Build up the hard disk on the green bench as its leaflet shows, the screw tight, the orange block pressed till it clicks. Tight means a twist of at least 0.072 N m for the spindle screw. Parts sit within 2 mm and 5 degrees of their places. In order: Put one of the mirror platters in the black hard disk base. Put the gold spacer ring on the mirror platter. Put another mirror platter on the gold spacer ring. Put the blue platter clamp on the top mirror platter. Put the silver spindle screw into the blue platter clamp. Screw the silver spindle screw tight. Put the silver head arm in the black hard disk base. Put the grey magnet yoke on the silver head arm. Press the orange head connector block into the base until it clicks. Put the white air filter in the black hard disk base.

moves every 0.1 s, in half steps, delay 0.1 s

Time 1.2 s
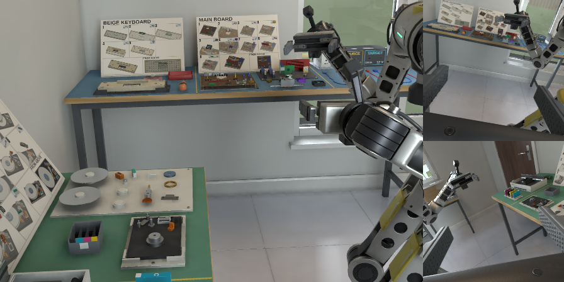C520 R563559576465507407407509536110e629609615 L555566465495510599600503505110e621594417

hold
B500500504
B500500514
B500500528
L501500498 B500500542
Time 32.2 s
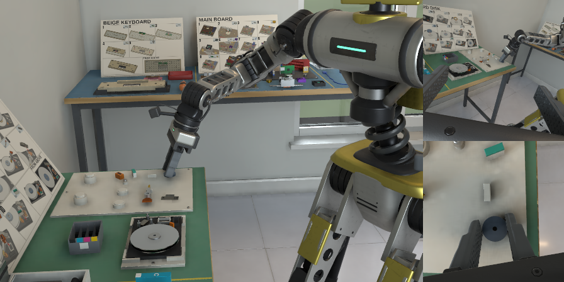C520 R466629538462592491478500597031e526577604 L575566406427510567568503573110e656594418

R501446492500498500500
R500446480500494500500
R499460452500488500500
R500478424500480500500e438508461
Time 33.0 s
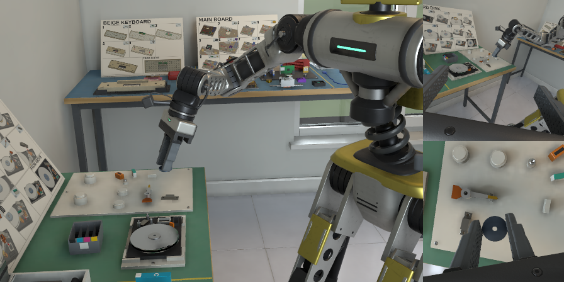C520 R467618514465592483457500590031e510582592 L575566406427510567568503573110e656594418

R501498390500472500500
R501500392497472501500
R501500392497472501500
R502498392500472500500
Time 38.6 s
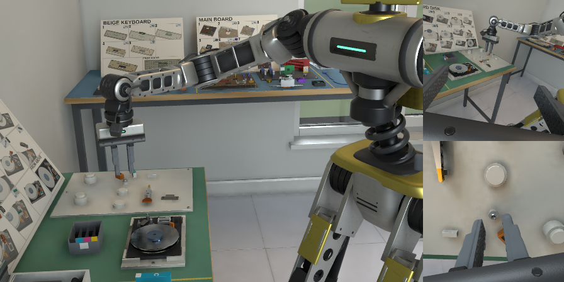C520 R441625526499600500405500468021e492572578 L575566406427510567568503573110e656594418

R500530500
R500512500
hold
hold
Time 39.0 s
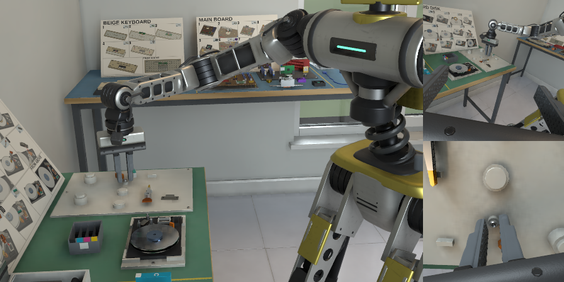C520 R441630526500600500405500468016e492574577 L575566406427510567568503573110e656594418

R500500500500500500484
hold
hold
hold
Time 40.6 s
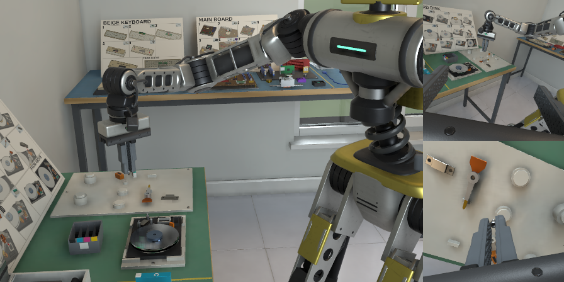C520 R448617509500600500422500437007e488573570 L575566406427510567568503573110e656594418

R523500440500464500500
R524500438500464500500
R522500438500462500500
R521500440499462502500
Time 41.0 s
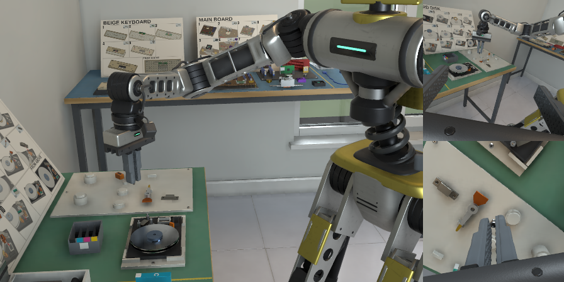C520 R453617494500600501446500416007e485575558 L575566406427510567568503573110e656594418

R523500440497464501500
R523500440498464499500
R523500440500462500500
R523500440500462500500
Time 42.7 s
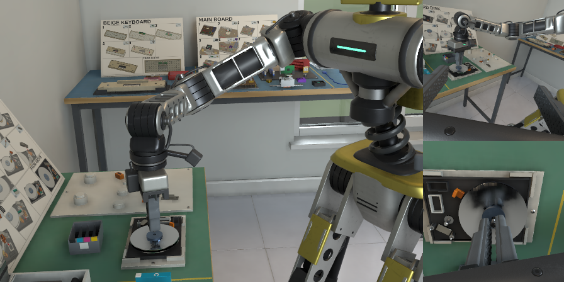C520 R468622454500600499529500404007e486574524 L575566406427510567568503573110e655594418

R500512500
R502514501
R500512500
hold
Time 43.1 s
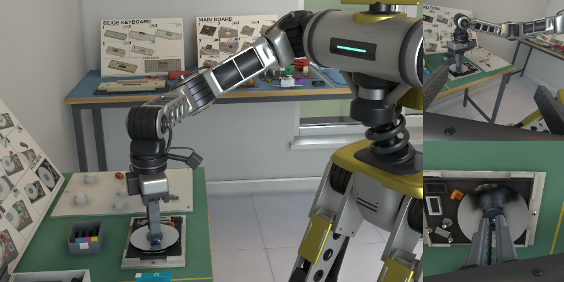C520 R468624454500600499529500404007e486575524 L575566406427510567568503573110e655594418

R500502500500498500500
hold
hold
hold
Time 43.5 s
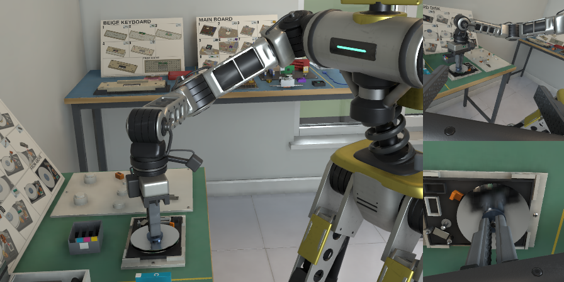C520 R468625454500600499529500404007e486575524 L575566406427510567568503573110e655594418

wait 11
R500502500500546500500
R500502500500592500500e511518494
R500502500500608500500
R500502500500608500500
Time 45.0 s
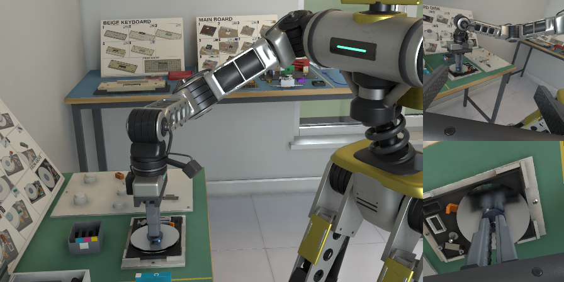C520 R468625454499600500486500401007e487577524 L575565406427510567568504573110e656594418

R500502500500610500500
R500502500500610500500e516522494
R500502500498608499500
R500502500498608499500e507510499
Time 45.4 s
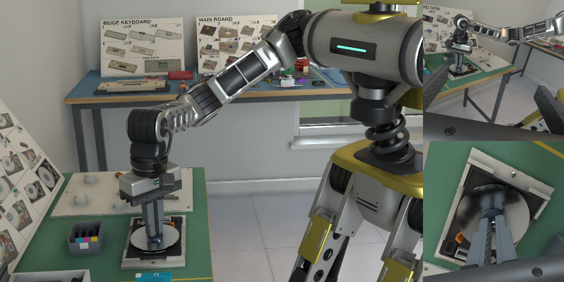C520 R468625454500600500418500443007e490581522 L575566406427510567568503573110e656594418

R502502501500610500500
R502502501500610500500e500500500
R502502501500610500500
R500502500500608500500e497498501
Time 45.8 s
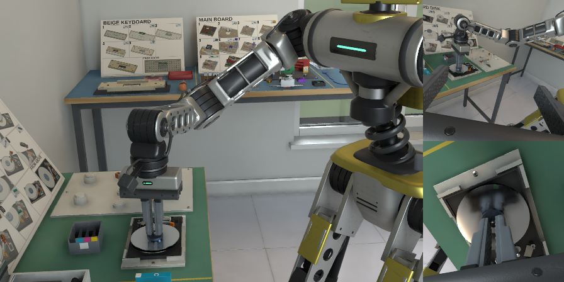C520 R468625454499600500405499531007e491583522 L575566406427510567568503573110e656594418

R500502500500608500500
R502502501500610500500e499500502
R502502501498610499500
R502502501498608499500e499500502
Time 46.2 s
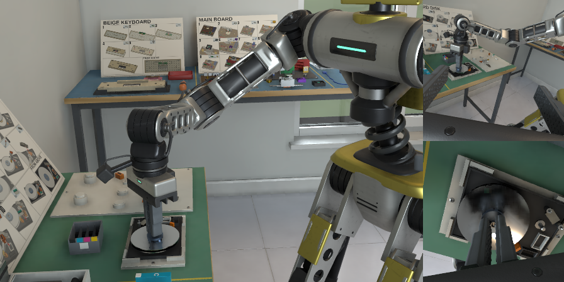C520 R468625454499600499458500591007e491583522 L575566406427510567568503573110e656594418

R502502501500610500500e496494500
R502502501501610498500
R502502501499608497500e501502498
R502502501498608499500e500502500
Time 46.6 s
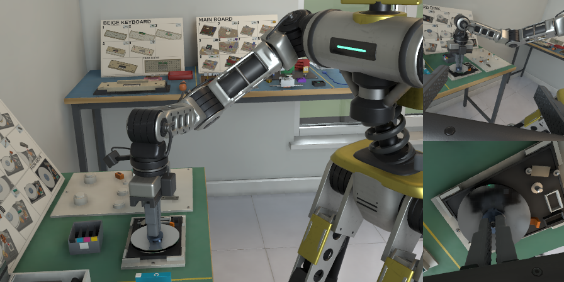C520 R468625454499600500538501593007e491583522 L575566406427510567568503573110e655594418

R501502498500610500500e500498500
R501502498500610500500
R501502498500608500500
R500502500498602499500
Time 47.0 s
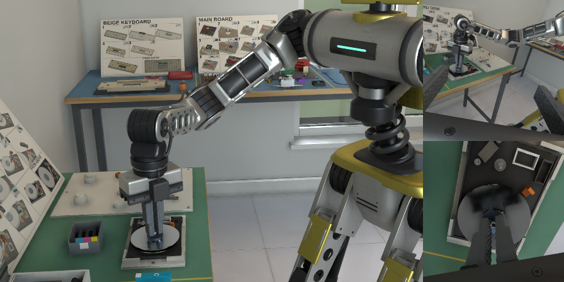C520 R468625454499600500593501535007e492584521 L575566406427510567568504573110e655594418

R500502500498564499500
R500502500500522500500
R501502498500504500500
hold
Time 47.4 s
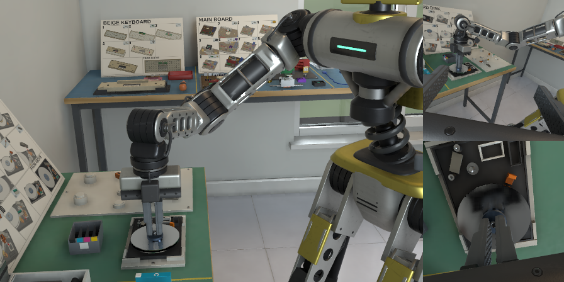C520 R468625454499600500600501507007e493585521 L575566406427510567568503573110e656594418

hold
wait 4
R500502500500498500510
R500502500500498500508
hold
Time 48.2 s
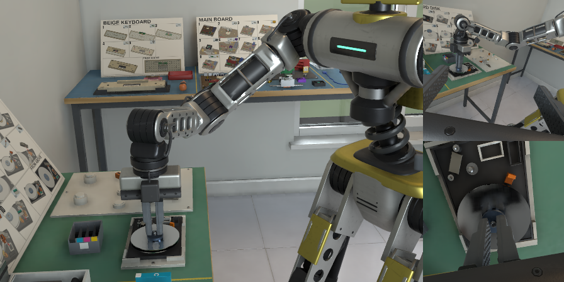C520 R468625454499600500600501507018e493585520 L575566406427510567568503573110e656594418

hold
R500498500500476500500
R500498500500432500500
R498498499500402500500
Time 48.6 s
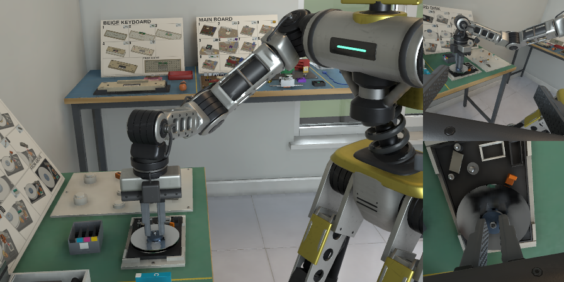C520 R469625454499600500599501514015e493585521 L575566406427510567568503573110e656594418

R498500499500394500500
R500500500500394500500
R501500498500394500500
R500500500500394500500
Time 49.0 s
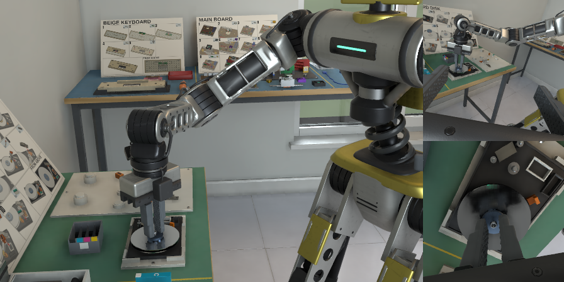C520 R468625454499600500553501585015e489580523 L575566406427510567568503573110e656594418

R500500500500392500500
R500498500500392500500
R500500500500394500500
R500500500502394501500
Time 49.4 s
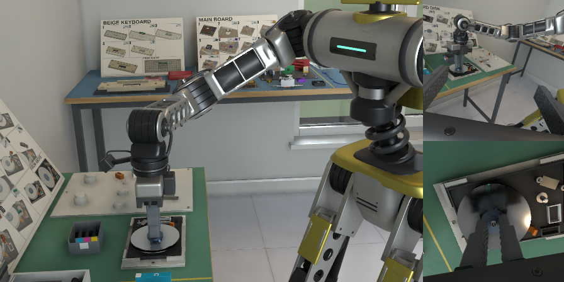C520 R468625454500600500486500599015e487576524 L575566406427510567568503573110e656594418

R500500500500392500500
R500498500500392500500
R500500500500394500500
R500500500500394500500
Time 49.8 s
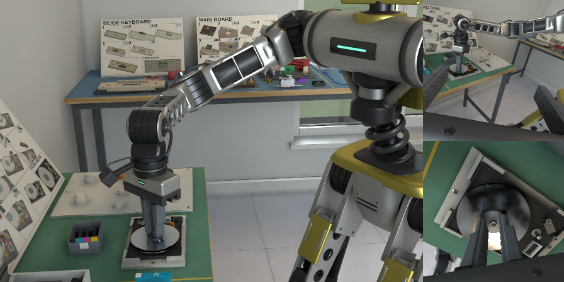C520 R468625454499600500419500558015e485573525 L575566406427510567568503573110e656594418

R500500500500392500500
R500498500500392500500
R500500500500394500500
R498500499500394500500e498494499
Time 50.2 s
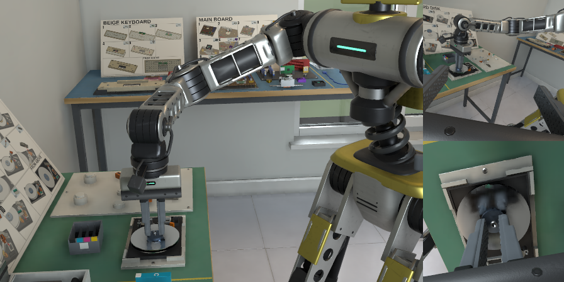C520 R469625454499600500404499472015e483568525 L575566406427510567568503573110e656594418

R500500500502392501500
R500500500502392501500
R500500500500394500500
R500500500500394500500
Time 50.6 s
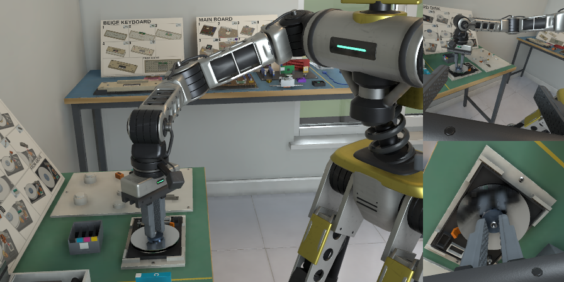C520 R468625454499600500445500416015e482567525 L575566406427510567568503573110e656594418

R500500500500392500500
R500498500500392500500
R500498500502394501500
R500500500502394501500
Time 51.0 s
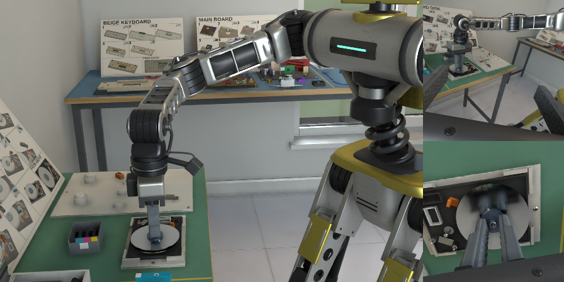C520 R468625454499600499523499403015e482564525 L575566406427510567568503573110e656594418

R500500500500392500500
R500500500500416500500
R500500500500460500500
hold
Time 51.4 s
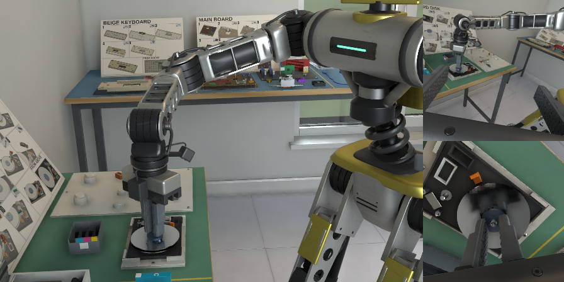C520 R468625454499600499582500443015e481562525 L575566406427510567568503573110e656594418

hold
R500500500502500501485
hold
hold
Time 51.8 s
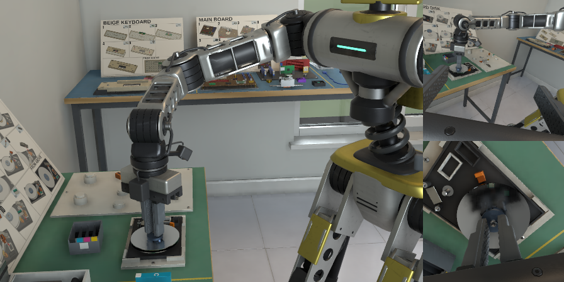C520 R468625454499600500585501447008e481562525 L575566406427510567568503573110e656594418

hold
R500500500498526499500
R500500500498568499500
R500500500500598500500
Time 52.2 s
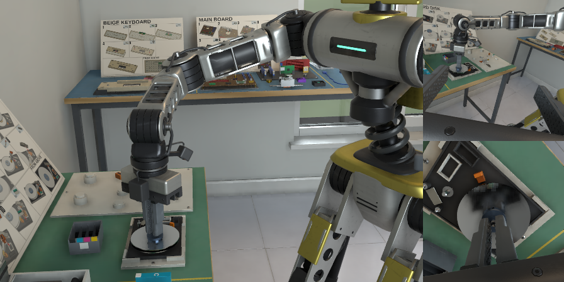C520 R468625454499600500576500435007e481563525 L575566406427510567568503573110e656594418

R500500500500608500500e504516500
R500500500498610499500
R500500500498610499500
R500500500498610499500
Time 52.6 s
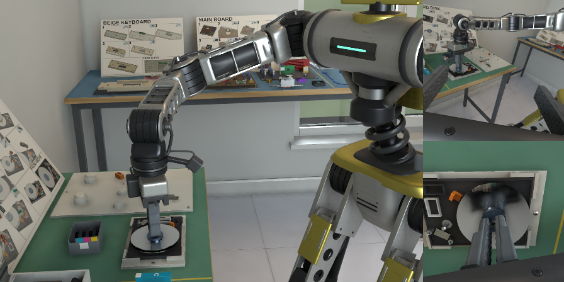C520 R468625454499600500506500400007e482565525 L575566406427510567568503573110e656594418

R500500500498608499500
R500500500500608500500
R500500500500610500500
R500500500500610500500
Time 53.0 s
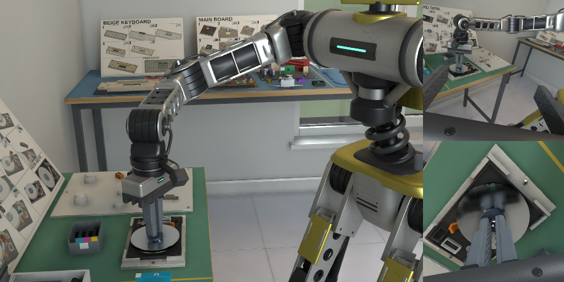C520 R468625454499600500431500428007e483568525 L575565406427510567568503573110e656594418

R500500500500610500500
R500500500499610502500
R500500500497608501500e507520503
R501500498498608499500
